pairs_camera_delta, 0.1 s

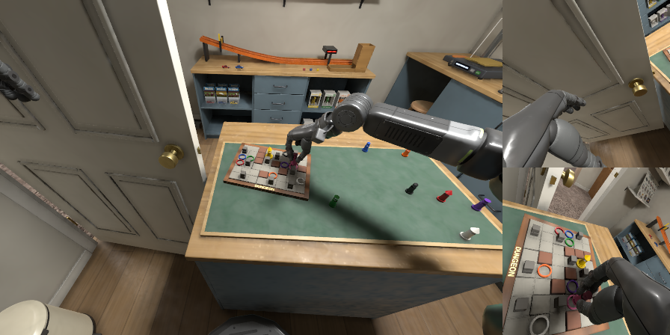R 143 -33 607, -2 71 70, -70 -51 50, 5, tips 15 35 124, 24 55 126, 6 57 125, -10 43 56, -22 42 51. L -374 -85 277, -1 71 70, 14 70 -70, 96, tips 15 12 123, 21 -106 124, 4 -106 125, -13 -107 122, -28 -104 102. Base. Camera 1329, 1 -71 -70

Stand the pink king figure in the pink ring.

R: position x=+0 y=+3 z=+2 rotation rx=+0.0 ry=+0.0 rz=+0.1 grip=-5 thumb thumb_x=+2 thumb_y=+12 thumb_z=-4 index index_x=-2 index_y=-6 index_z=-2 middle middle_x=+0 middle_y=-6 middle_z=-3 ring ring_x=+0 ring_y=-1 ring_z=+0 little little_x=+0 little_y=+0 little_z=+0 | L: position x=+0 y=+0 z=+0 | base forward=+0 left=+0 turn_left=+0.0
